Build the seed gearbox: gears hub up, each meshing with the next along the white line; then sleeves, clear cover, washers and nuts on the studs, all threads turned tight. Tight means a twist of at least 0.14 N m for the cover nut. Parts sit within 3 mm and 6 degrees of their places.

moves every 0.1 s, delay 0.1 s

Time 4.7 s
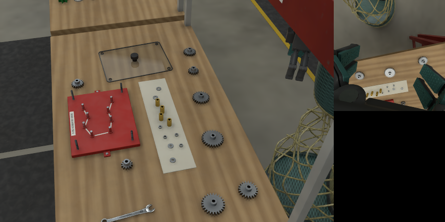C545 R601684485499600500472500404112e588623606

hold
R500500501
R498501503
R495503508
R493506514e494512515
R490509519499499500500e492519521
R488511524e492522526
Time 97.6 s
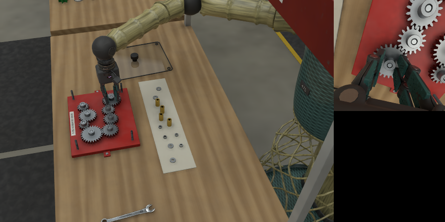C545 R445756532500600500406500467029e527701621

R502489499
R511481499
R522478499500500500503
R535483498
R545490498e512499522
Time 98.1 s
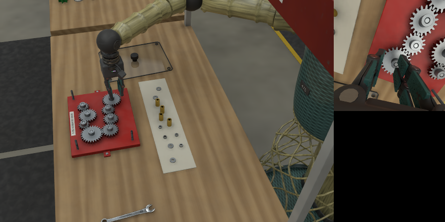C545 R451748532500600499406500467032e528698624

R550496498e513504522
R551500498501499499500
R550501497
R549503497
R544508498e511505516
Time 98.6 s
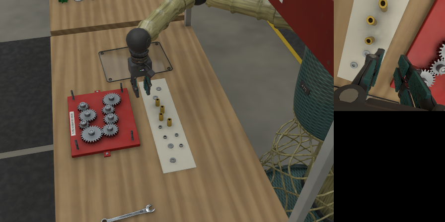C545 R478747531499600500406499466031e535698636

R536514498e509510512
R522515498
R510512499
R503508499
R501503500
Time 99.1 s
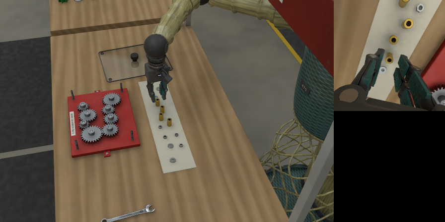C545 R491753530500600500406500466032e539701641

hold
hold
R500506499
R500512499
R500515499
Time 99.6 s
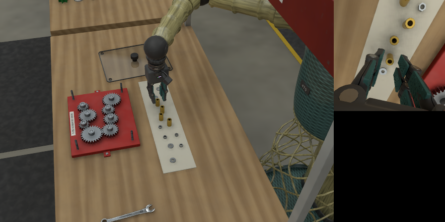C545 R491755530500600500406500466031e539701641

R500513499
R501507499
hold
hold
R500500500500500500478
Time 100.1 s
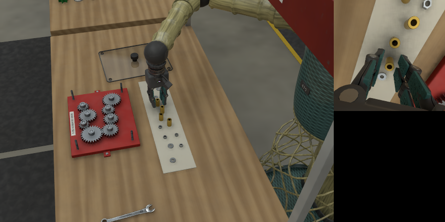C545 R491760530500600500406500466032e539703641

hold
hold
hold
hold
hold
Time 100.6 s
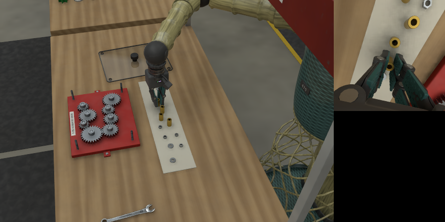C545 R491760530500600500406500466013e539703641

R500494499
R500486499
R500472498e498491499
R499461495e496487497
R494458484e488486484
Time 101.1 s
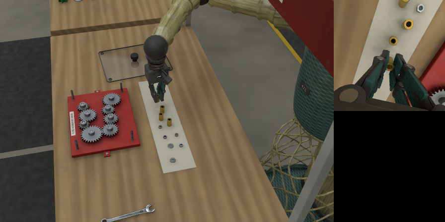C545 R491751530500600500406500466013e539701641

R488462473e481486473
R482475461e476490463
R480488454e475494458
R479495452e476498454
R479498451
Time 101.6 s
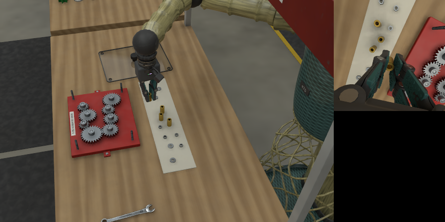C545 R484737514501600500406501466013e528695625

R478500451
R479503452
R480505455
R483508462e489505463
R490511475
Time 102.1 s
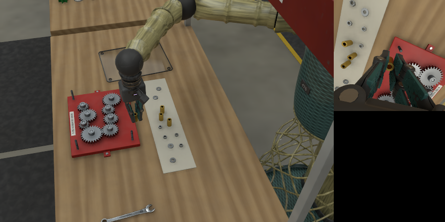C545 R472738486501600501406501466013e518693598

R495511488
R498505497499500501500
R500503499
hold
hold
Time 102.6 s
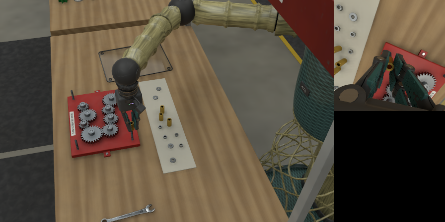C545 R469742481500600500406500466013e516696591

hold
hold
hold
R500500501
hold
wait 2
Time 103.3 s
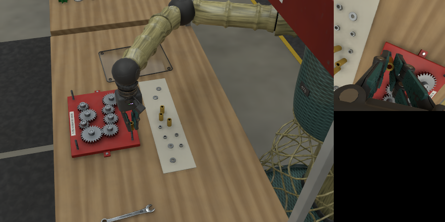C545 R469742481500600500406500466013e516696592

R500500499
R499501499
R499503499
R500504499
R500505499
R500505500
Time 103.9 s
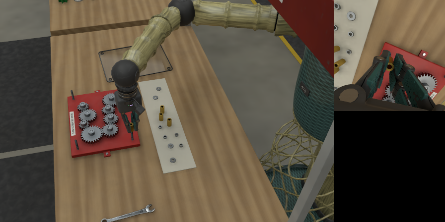C545 R469743481500600500406500466013e516696591

R500505500
R501505500
R501505500
R500505500
R500505499
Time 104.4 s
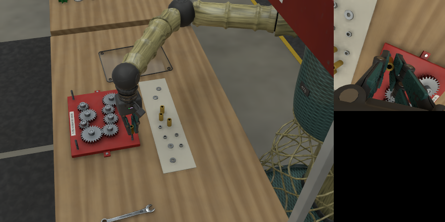C545 R469747481500600500406500466013e516698591

R500505499
R500505500
R501505500
R501505500
R500505500
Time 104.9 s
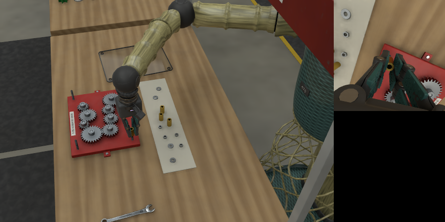C545 R469750481500600500406500466013e516699591

R500505500
R500506500
R500505500
R500505500
R501505499
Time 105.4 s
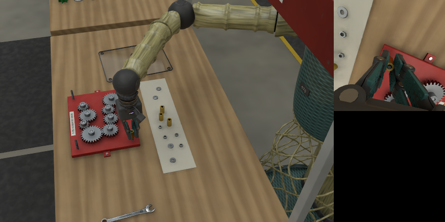C545 R469753481500600500406500466012e517700591

R501505499
R500504500
R500504500
R500505500
R501505500
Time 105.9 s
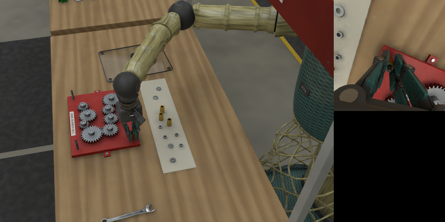C545 R469756481500600500406500466012e517701592

R501504500
hold
hold
R500502500500500500510
R500501500e500505499
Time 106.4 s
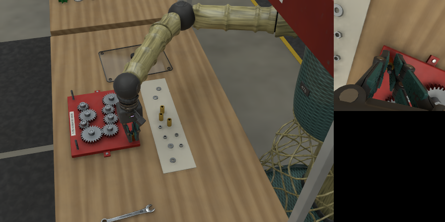C545 R469756481500600500406500466012e517702592

hold
R500498500
R501494500
R501488500
R500478500
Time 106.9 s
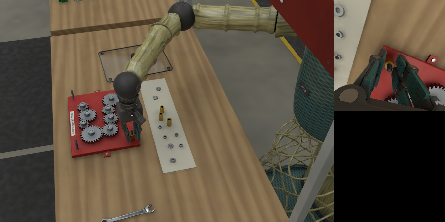C545 R469755481500600500406500466023e517703592

R502469501
R512465507
R524468515500500500509e504488519
R533478521e507493527
R539489525e509498531
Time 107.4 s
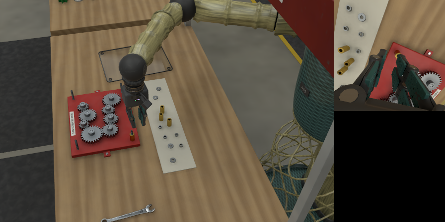C545 R476739485499600500406499466029e518695597

R541497526e511499533
R542503525
R539510524e512507529
R535521522
R525530515
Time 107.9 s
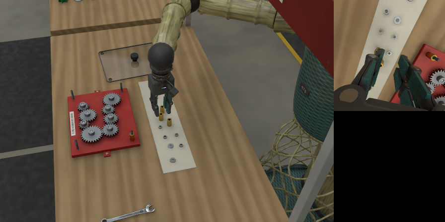C545 R497741499499600499406499466032e524696615

R515532509
R507525504
R503515501e501509500
R501507500e500507498
hold
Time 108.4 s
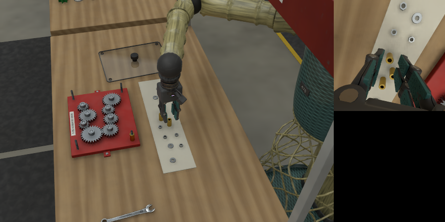C545 R503753502500600500406500466032e527702621

R500500500
hold
R500501499
R500506499
R501511499
R501513499
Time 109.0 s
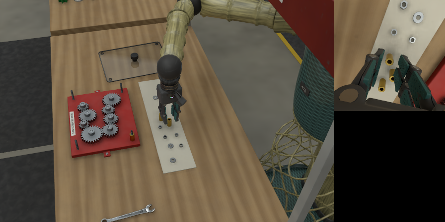C545 R503756502500600500406500466032e527703621

R500513499
R500508499
hold
hold
R500500500500500500478
hold
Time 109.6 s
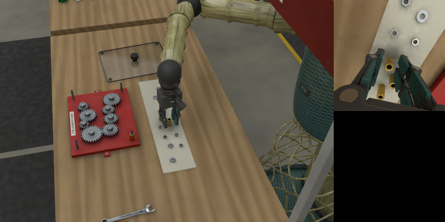C545 R503760502500600500406500466032e527705621

hold
hold
hold
R501499500500500500497
R501499500500500500497
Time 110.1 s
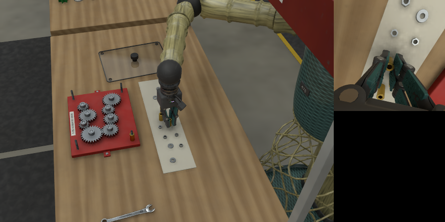C545 R503760502500600500406500466012e527705621

R500500499500500500497
R500500499
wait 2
R500494500
R500486500
R499473501e499491499
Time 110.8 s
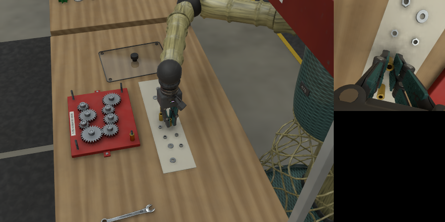C545 R503759502500600500406500466012e527704621

R496462504
R488458511
R479462519
R470475527e507488514
R463487533e509497516
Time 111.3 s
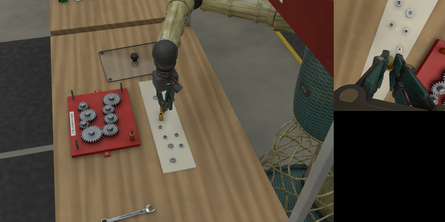C545 R498740507500600499406500466012e528696624

R461495535e510500518
R461498536e509499515
R462501536
R461501535
R461502535
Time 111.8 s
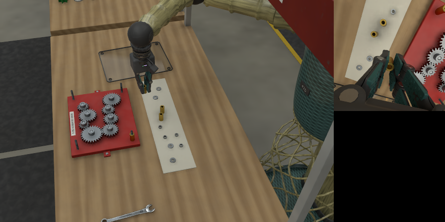C545 R477737526501600499406500466012e533695632

R461501535e505500508
R464504533
R470508528
R480510517
R491511507
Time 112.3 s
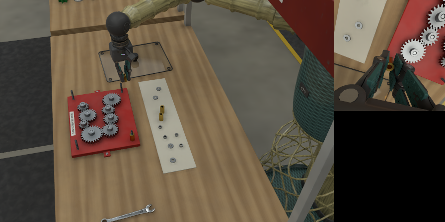C545 R457739545501600499406501466012e535695636

R497507501
R500502500
hold
hold
hold
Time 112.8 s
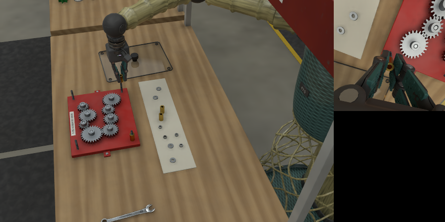C545 R454742547500600500406500466012e535695636

hold
R500499498
hold
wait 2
R500500499
R499502499
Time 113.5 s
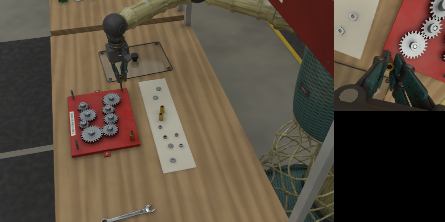C545 R454742547500600500406500466012e535695636

R499503499
R500504499
R501505499
R501505500
R500504500
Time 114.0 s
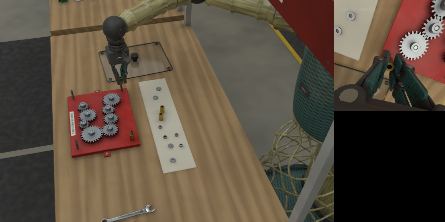C545 R454745546500600500406500466012e535696636

R500504499
R500505499e499506498
R500505500
R501505500
R501505500
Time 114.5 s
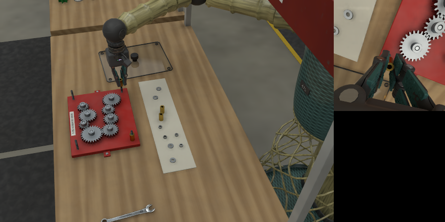C545 R454748547500600500406500466012e535698635

R500504499
R500505499
R501505499
R501505500
R501505500
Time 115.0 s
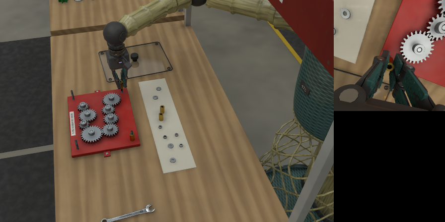C545 R454750546500600500406500466012e535699636

R500505499
R500504499
R501504499
R501505500
R500505500
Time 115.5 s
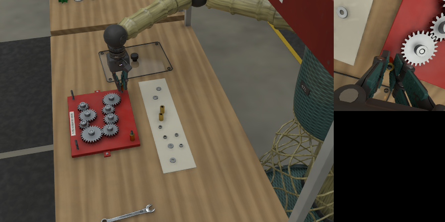C545 R454753546500600500406500466012e535700636

R500504500
R501504499
R501505499
R500505499
R500503500
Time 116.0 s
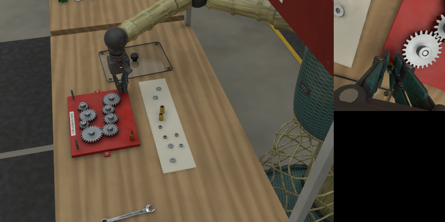C545 R454757547500600500406500466012e535701636

R500502500
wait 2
R500501499500500500510
hold
R500500499
R501498499
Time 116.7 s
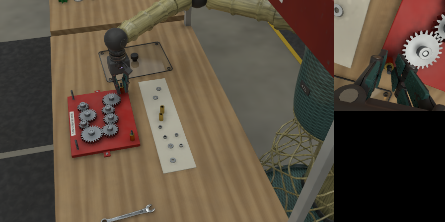C545 R454757546500600500406500466023e535701636

R501493499
R500487500
R501475499
R506467496500501500510
R519469487500503500500
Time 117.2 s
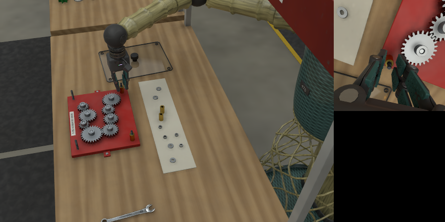C545 R454751546500600500406500466022e535699636

R533477479501504500500e502495503
R541488474501505500500
R543496472500506499500
R544500472500507499500
R544501473500507499500
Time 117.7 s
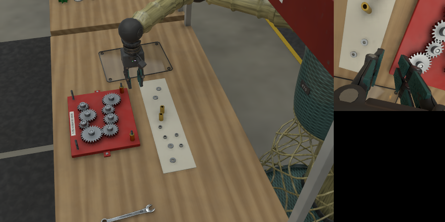C545 R471741535499600500403499474032e536695637

R544505473500506499500e497507495
R542511473500506499500
R533522479500505499500
R522528486500503499500
R512525493
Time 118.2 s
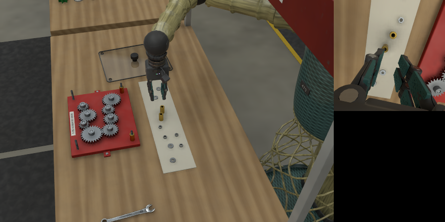C545 R493746522499600500401499485032e534698635

R505517497
R501507499
R500502499
hold
hold
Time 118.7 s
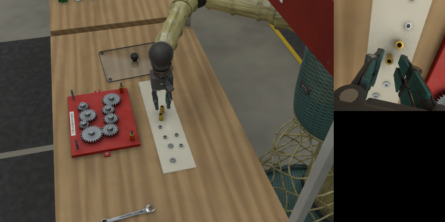C545 R496754520500600500401500486032e534701634

hold
hold
R500499500
hold
hold
R500500500
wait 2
R501506500500502500500
R501512500500503500500
R501514500500503500500e501510500
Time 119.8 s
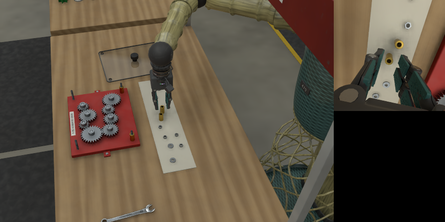C545 R496755520500600500401500487032e534701634

R501513500500503500500
R501509500500502500500
hold
hold
R500499499500500500477
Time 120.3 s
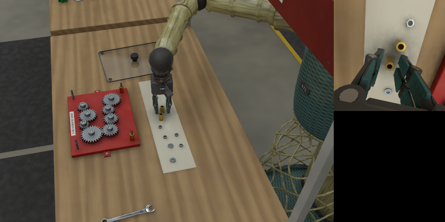C545 R496760520500600500400500491032e535704634

hold
hold
hold
hold
hold
R500494500
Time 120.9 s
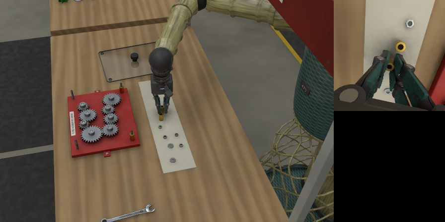C545 R496760520500600500400500491012e535704634

R500486500
R498473500
R493463500
R481460502e496486495
R468465505
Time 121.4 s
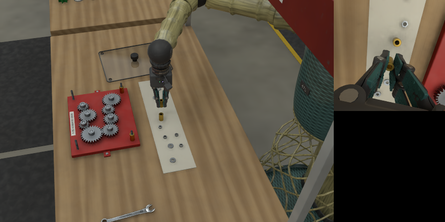C545 R494749520500600500400500492012e534699634

R457478507
R451490508
R448497508e491499485
R447499508e491502484
R448500508
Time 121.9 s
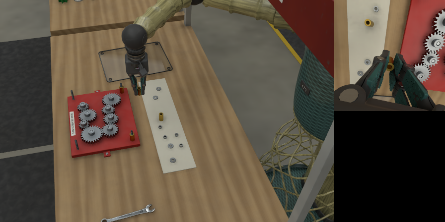C545 R471738524501600500400501492012e530694628

R448500509
R448501508
R447500508500500502500e488499475
R447501509e488501473
R448502509
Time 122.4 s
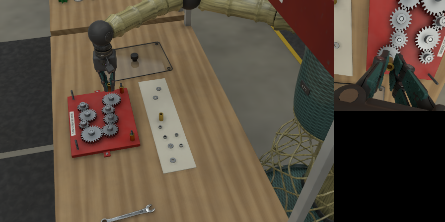C545 R442738529501600500400501492012e524693616

R448501508
R448501507
R452503507
R458506506
R471508504
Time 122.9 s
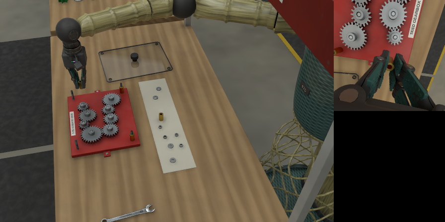C545 R414739534502600499400502492012e517691595

R485509502
R494506501
hold
hold
hold
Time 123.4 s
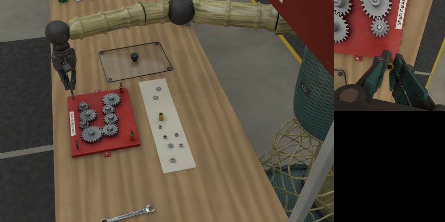C545 R406742536500600500400500492012e515692585

hold
hold
R500501500
R499502499
R499503499
R500504499
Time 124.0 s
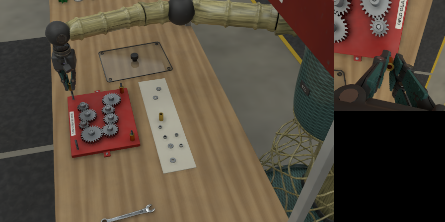C545 R405743536500600500400500492012e515692585

R501505500
R501505500
R500504500
R500504500
R500505500
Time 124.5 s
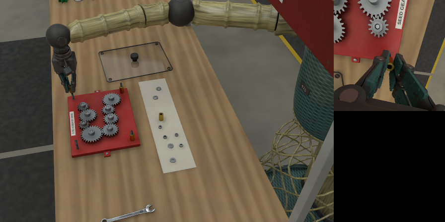C545 R405746536500600500400500491012e515693585

R500505500
R501505500
R501505500
R500505500
R500505500
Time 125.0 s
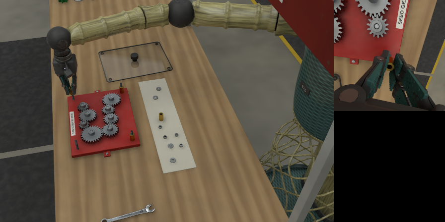C545 R405748536500600500400500491012e515695586

R500505500
R500505500
R501504500
R500504500
R500504500
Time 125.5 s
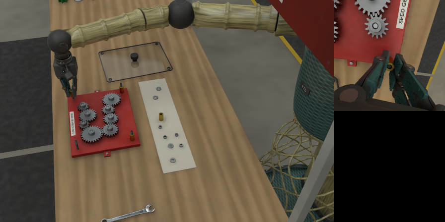C545 R405752536500600500400500491012e515696585

R500505500
R500505500
R500505500
R500505500
R501505500
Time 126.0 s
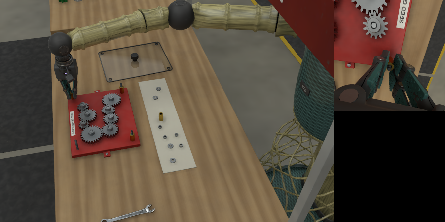C545 R405754536500600500400500491012e515697585

R501505500
R500504500
R500503500
hold
hold
